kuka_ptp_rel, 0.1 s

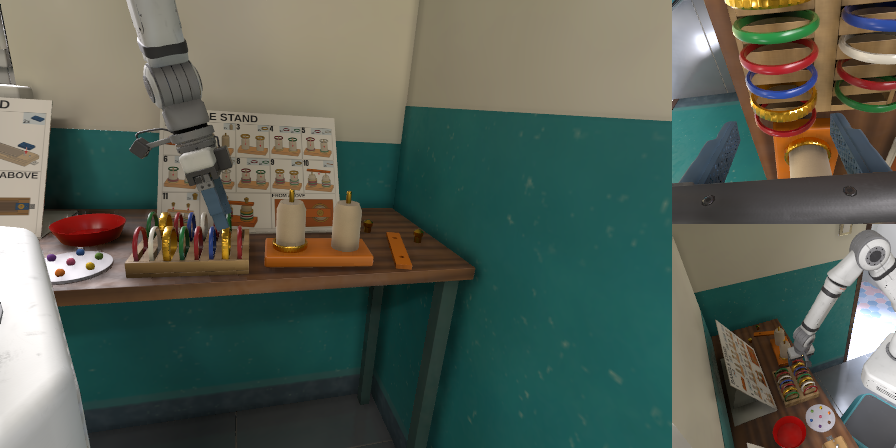R joints -47 34 120 -40 27 111, 428 299 101, 27 -15 -95, 48 88 0, 77. Torso joints 489. Base. Camera 164 -291 302, 64 70 -32, 75 -66 7

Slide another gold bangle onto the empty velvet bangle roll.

PTP_REL {A1 -0.01, A2 1.10, A3 -0.12, A4 -1.20, A5 -0.73, A6 1.36}
